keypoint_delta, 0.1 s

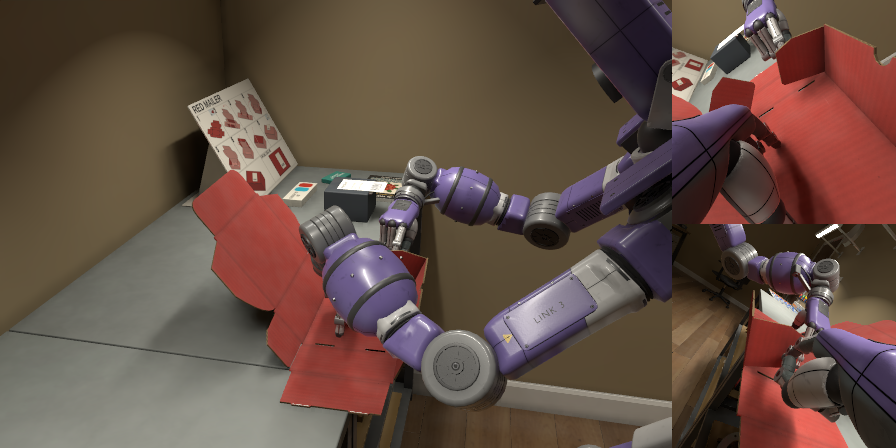R 120 564 1180, -18 91 -38, -39 -42 -82, 0, tips 32 78 95, 29 108 122, 5 41 64, -10 37 59. L 13 572 996, -1 100 1, -12 1 -99, 70, tips 15 11 122, 15 -103 125, 6 -44 75, -10 -41 66. Base. Camera 1385, 0 37 93, 100 0 0

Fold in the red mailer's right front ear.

R487501471511502500513498491t500500500i500502500m500500501r500500500 L499515495506501516502500488t504497500i500511503m500500500r500500500 B500500500
